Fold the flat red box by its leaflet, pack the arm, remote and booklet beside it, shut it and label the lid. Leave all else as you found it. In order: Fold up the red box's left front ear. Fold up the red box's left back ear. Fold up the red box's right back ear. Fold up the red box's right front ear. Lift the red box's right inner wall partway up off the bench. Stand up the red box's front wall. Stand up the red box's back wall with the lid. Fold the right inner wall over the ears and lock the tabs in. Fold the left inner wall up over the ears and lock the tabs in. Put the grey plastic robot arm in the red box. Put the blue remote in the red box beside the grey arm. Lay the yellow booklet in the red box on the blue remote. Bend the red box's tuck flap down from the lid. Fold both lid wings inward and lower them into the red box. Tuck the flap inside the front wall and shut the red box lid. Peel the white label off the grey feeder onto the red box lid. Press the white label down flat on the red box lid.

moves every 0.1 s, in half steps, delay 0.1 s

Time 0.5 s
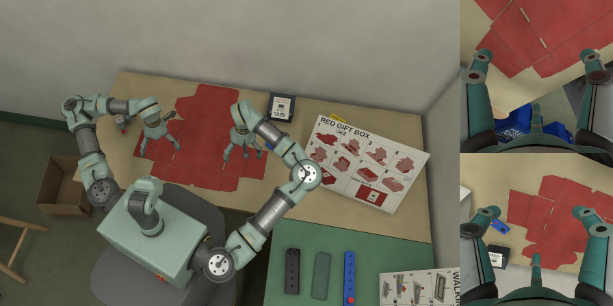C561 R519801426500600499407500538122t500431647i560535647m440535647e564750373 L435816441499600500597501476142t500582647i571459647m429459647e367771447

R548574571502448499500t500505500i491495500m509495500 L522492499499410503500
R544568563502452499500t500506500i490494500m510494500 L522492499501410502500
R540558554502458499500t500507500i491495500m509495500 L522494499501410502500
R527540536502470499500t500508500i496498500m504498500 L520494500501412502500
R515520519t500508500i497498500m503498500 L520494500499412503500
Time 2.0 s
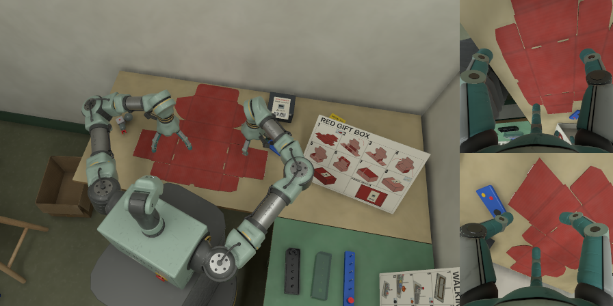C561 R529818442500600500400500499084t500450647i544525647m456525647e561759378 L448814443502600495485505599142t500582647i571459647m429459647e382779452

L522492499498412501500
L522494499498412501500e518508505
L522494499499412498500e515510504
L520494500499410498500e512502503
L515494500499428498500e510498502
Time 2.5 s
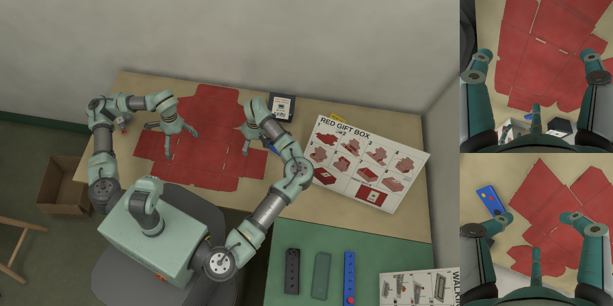C561 R529818442500600500400500499084t500450647i544525647m456525647e561759378 L453813443505600496428506569142t500582647i571459647m429459647e385780453

hold
L504496498500484500500
L501496497500496500500
hold
hold
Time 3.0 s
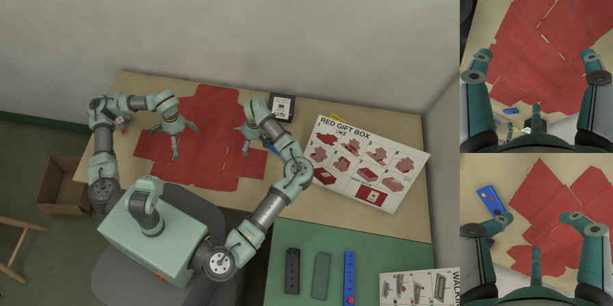C561 R529818442500600500400500499084t500450647i544525647m456525647e561759378 L454813443506600497413507549142t500582647i571459647m429459647e386779453

hold
hold
R500496496 L500496496
R499496494 L501496493
hold
hold
L501496497
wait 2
Lt500499501i499500500m501500500
Lt500479508i490505505m509506505
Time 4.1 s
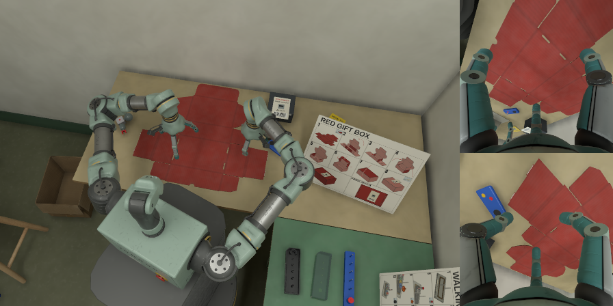C561 R529817441500600500400500499084t500450647i544525647m456525647e561759378 L454812443506600497413507549142t500582647i571459647m429459647e386779453

Lt500446510i477511509m522513509
Lt500418500i458520510m540524510
Lt500407476i451524505m547528505
hold
hold
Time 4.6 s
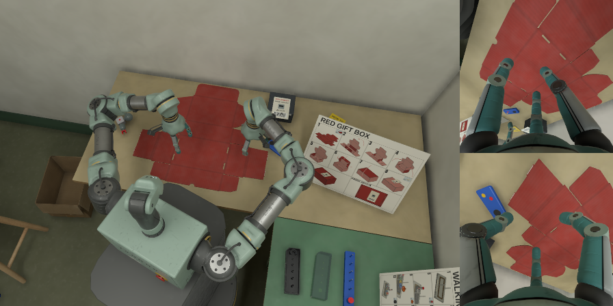C561 R529817441500600500400500499084t500450647i544525647m456525647e561759378 L454812443506600497413507549041t500500651i535476657m463479657e386779453

Lt500492494
Lt500503502i495504496m505503496
Lt500514510i495506483m506503483
Lt500525513i500504465m502500465
Lt500524511i506500459m496497459
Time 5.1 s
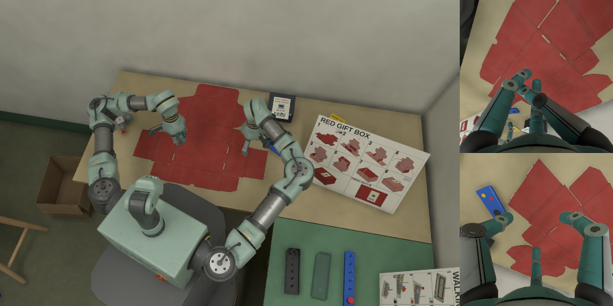C561 R529817441500600500400500499084t500450647i544525647m456525647e561759378 L454812443506600497413507549014t500477638i508493646m490495646e386779453

Li508496470m494496472
Lt500513506m498496485
Lt500508503i503498497m497497494
Li502499498
R501496497 L499496498t500504501i501500498m499499497
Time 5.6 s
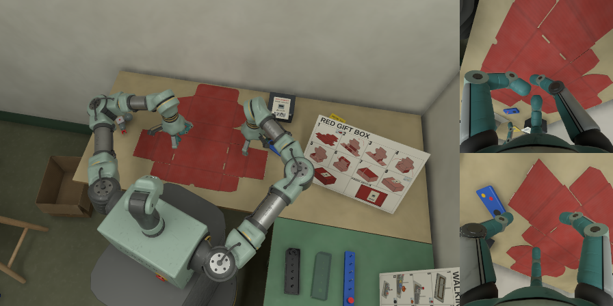C561 R529817441500600500400500499084t500450647i544525647m456525647e561759378 L454812443506600497413507549011t500496645i516491610m485491611e386779453

R501486497e497492503 L501486497e503488501
R501470497e497476503 L501470497e503472501
R499450498e497458503 L501450497e503454501
R499438498e497446503 L500438496e503444501
R498432496e497442503 L500432496e503440501
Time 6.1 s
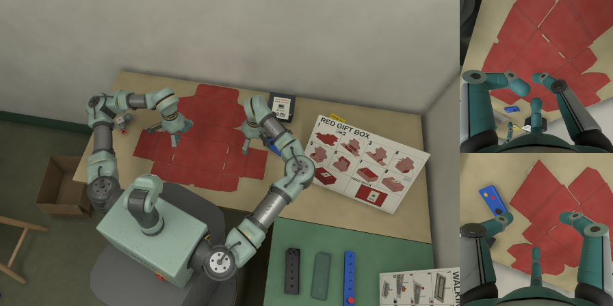C561 R529814441500600500400500499084t500450647i544525647m456525647e561755378 L454808443506600497413507549009t500500646i517491608m484490608e386775453

R500438496e497444503 L501438497e503442501
R501450497e499452503 L501450497e502450499
R501470497e499470503 L501470497
hold
hold
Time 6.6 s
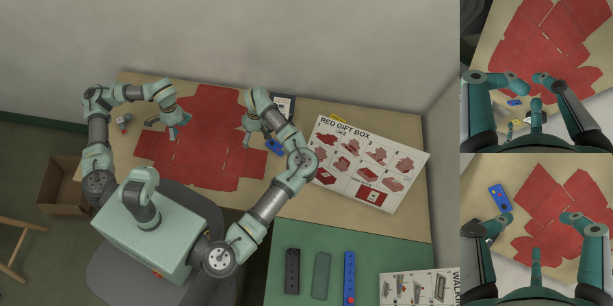C561 R529802441500600500400500499084t500450647i544525647m456525647e561744378 L454797443506600497413507549009t500500646i517491608m484490608e386763453

hold
hold
hold
hold
B499500503
B497499514
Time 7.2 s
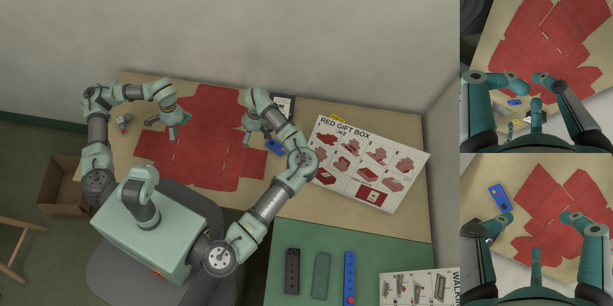C561 R529802441500600500400500499084t500450647i544525647m456525647e561744378 L454797443506600497413507549009t500500646i517491608m484490608e386763453

B495498531
B492496548
B489495560
B488495566
B488495565
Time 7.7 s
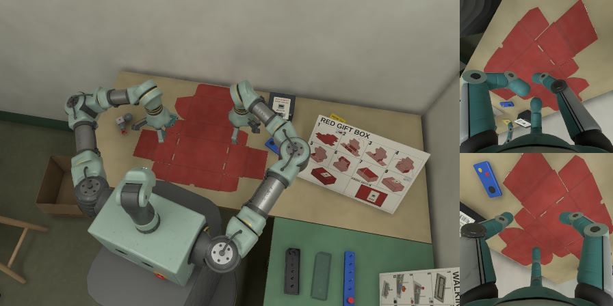C561 R511802448500600500401500484084t500450647i544525647m456525647e551743392 L437797438507600498407507535009t500500646i517491608m484490608e365763436

B489496558
B491497546
B495498530
hold
hold
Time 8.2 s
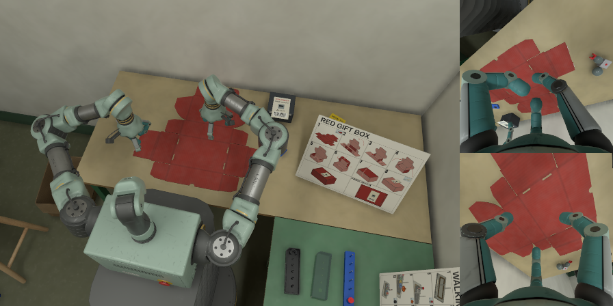C561 R490802451501600500405501469084t500450647i544525647m456525647e540744402 L419797430507600499402507520009t500500646i517491608m484490608e351763420

hold
hold
hold
hold
hold
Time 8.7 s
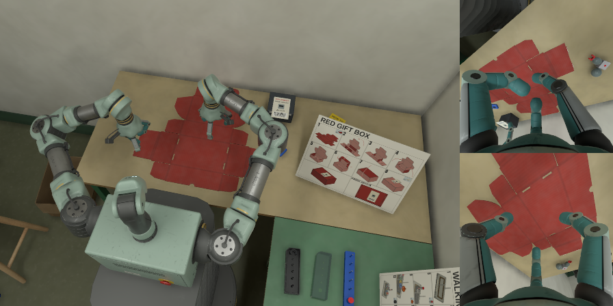C561 R490802452500600500405500468084t500450647i544525647m456525647e540743402 L419797430507600499402507520009t500500646i517491608m484490608e351763419

hold
R501528497 L501526497
R501560497 L501554497
R498594496 L498584496
R499610498 L499596498
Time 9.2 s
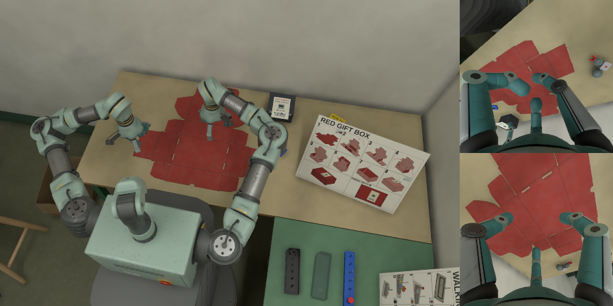C561 R490808452500600500405500468084t500450647i544525647m456525647e540749402 L419802430507600499402507520009t500500646i517491608m484490608e350768418

R498618496 L498604496
R499620498 L498606496
R499618498501498502500 L498604496
R499614498 L498600496
R498598496 L498588496
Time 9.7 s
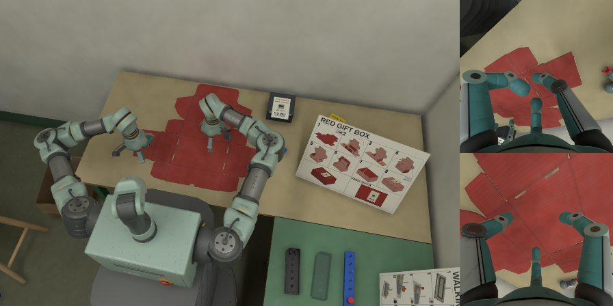C561 R490830452500600500405500468085t500450647i544525647m456525647e540762403 L418822430507600498402507520009t500500646i517491608m484490608e348779415

R498578496 L501570497
R501554497 L501542497
R501538497 L501520497
R503530497
R501524497
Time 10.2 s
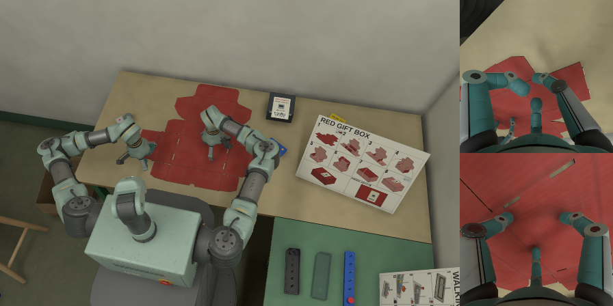C561 R489847452500600500405500468084t500450647i544525647m457525647e538773402 L418836430507600499402507520009t500500646i517491608m484490608e347787411

R503524497
Ri499501501m499501500
hold
R503524497 L503498501
Rm499501501
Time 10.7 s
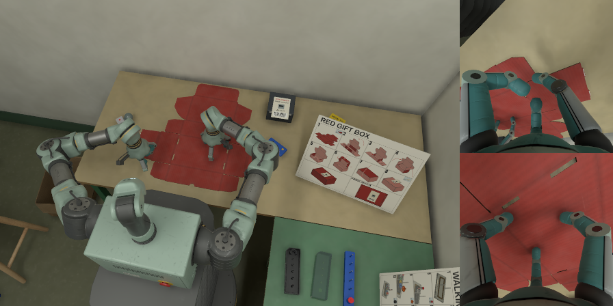C561 R489848452500600500405500468085t500450646i545525646m457525646e537774402 L418836430507600499402507520009t500500646i517491608m484490608e347788411

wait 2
Ri498501501m498501501
Ri498501502 L501498502
Rt500499500 L502498504
Ri497502502
Rm498501501 L503498501
Ri497502502m498501502
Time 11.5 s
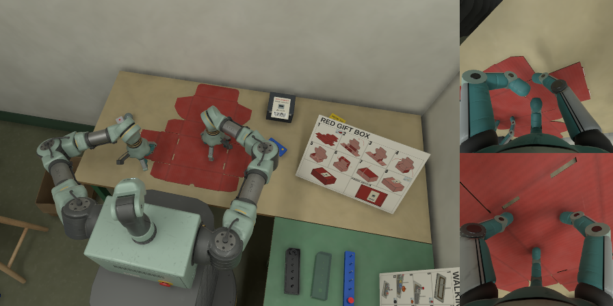C561 R489848452499600500405499468085t500450646i545525646m457525646e537774402 L418836430507600499402507520009t500500646i517491608m484490608e348787411

Rt500499501
Rm497502502
L502510499
L504532500
L504550500
Ri496502502m496502501 L506556499
L506546499
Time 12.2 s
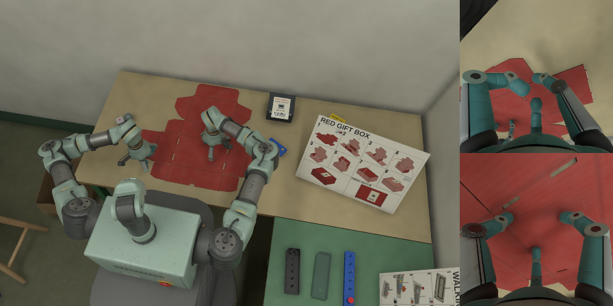C561 R489847452499600500405499468085t500450647i545525647m457525647e537774402 L418841430507600499402507520009t500500646i517491608m484490608e348790411

Ri496503502 L506534499
L508522498
Rt500499500i496503501 L510512498
Rm495503501 L512504497
L514500496
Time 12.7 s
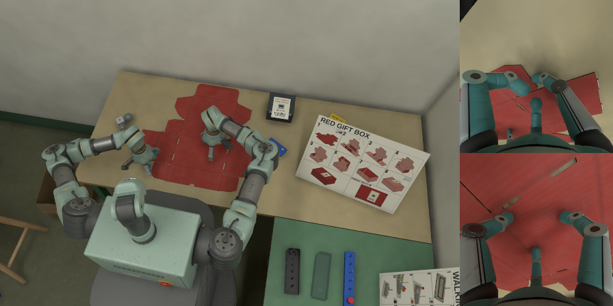C561 R490847452499600500405499467084t500450647i544525647m457525647e537774402 L420848430507600499402507520010t500500646i517491608m484490608e350794409

Rm495503500 L518500496
L523500496t500501501
Ri495503501 L521498497
L516496497
Rm495503501 L512494497t500497499
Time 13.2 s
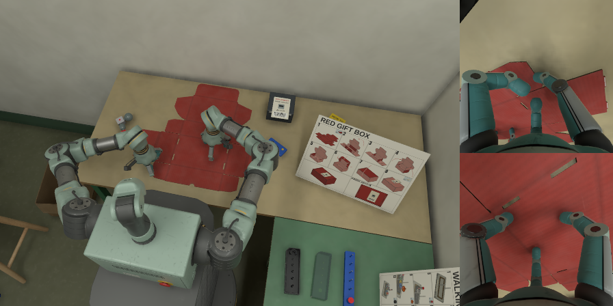C561 R490847452499600499406499467085t500450647i544525647m457525646e537774403 L422848429507600499402507519011t500503648i517491608m484490608e352795411

Rt500499500 L508492498t500495498
Ri495503501m494503501 L506488499499500503500t500494497
L508482498501500506500t500492496
L510474498502500510500
Rm494504501 L514470496503500512500t500491495
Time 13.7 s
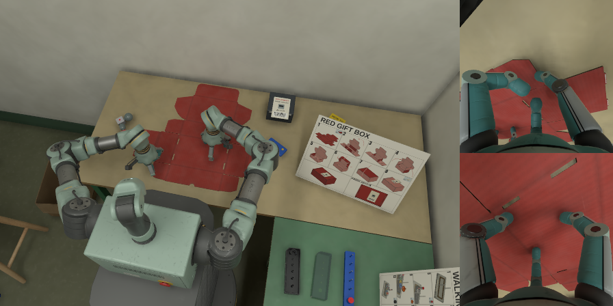C561 R490847452499600499406499467085t500450647i544525647m457525646e537774402 L423846429505600499402505519013t500505649i517491608m484490608e353793412

L518468496503500516500t500490495e537460538
L523464496505500520500t500489494e548446546
L528462494504500523500t500488493e559436552
L532462494504500523500t500487493e567436551
L536466492504500518500t500486492e568440544
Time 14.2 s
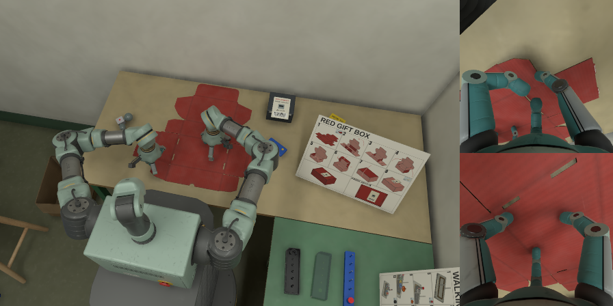C561 R490847452499600499406499467085t500450646i544525647m457525646e537774402 L426839429493600502402492519013t500505649i517491608m484490608e361785420

Rm493504501 L538470492502502514500t500485492e560452534
L534478493t500484491e546466523
Rt500498500i494504501 Lt500484490e527486512
L514500496500500500500t500484490
hold
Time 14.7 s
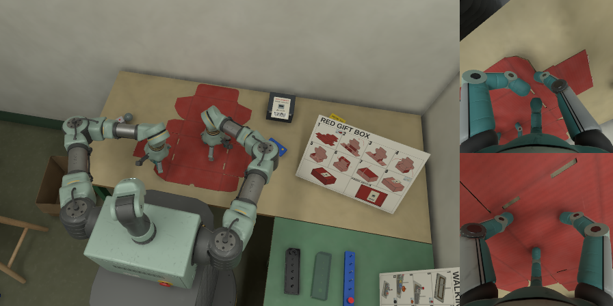C561 R490847452499600500406499467085t500450646i544525647m457525646e537774402 L431833428482598503403482519011t500502648i517491608m484490608e372774427

Rm493505501 Lt500486492
hold
Lt500490494
hold
Rt500499501 Lt500494496
